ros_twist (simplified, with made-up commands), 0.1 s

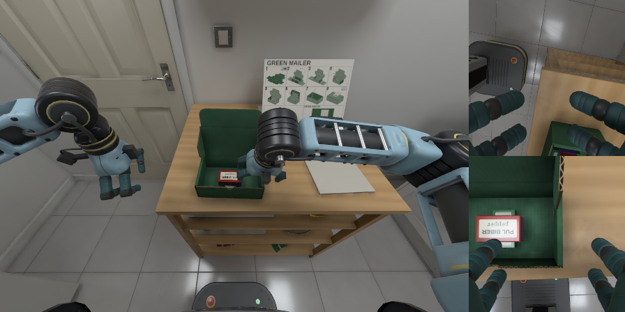R 411 -71 129, 37 -1 -93, -3 -100 -1, 91, tips 19 -54 131, 19 54 131, -19 54 131, -19 -53 131. L 362 259 151, 0 0 -100, 98 18 0, 38, tips 19 27 111, 19 -27 112, -19 -27 111, -19 27 112. Base. Head 0 47. Camera 133 1 500, 68 0 -73, 0 -100 0

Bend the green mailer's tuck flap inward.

right_twist: {linear: {x: -0.002, y: -0.010, z: 0.002}, angular: {x: 0.00, y: 0.00, z: 0.00}}
right_gripper: {position: 0.092}
right_thumb: {thumb_x: 0.000, thumb_y: 0.000, thumb_z: 0.000}
right_index: {index_x: 0.000, index_y: 0.000, index_z: 0.000}
right_middle: {middle_x: 0.000, middle_y: 0.000, middle_z: 0.000}
right_ring: {ring_x: 0.000, ring_y: 0.000, ring_z: 0.000}
left_twist: {linear: {x: 0.000, y: 0.000, z: 0.000}, angular: {x: 0.00, y: 0.00, z: 0.00}}
left_gripper: {position: 0.038}
left_thumb: {thumb_x: 0.000, thumb_y: 0.000, thumb_z: 0.000}
left_index: {index_x: 0.000, index_y: 0.000, index_z: 0.000}
left_middle: {middle_x: 0.000, middle_y: 0.000, middle_z: 0.000}
left_ring: {ring_x: 0.000, ring_y: 0.000, ring_z: 0.000}
cmd_vel: {linear: {x: 0.000, y: 0.000}, angular: {z: 0.00}}
head: {pan: 0.00, tilt: 0.00}
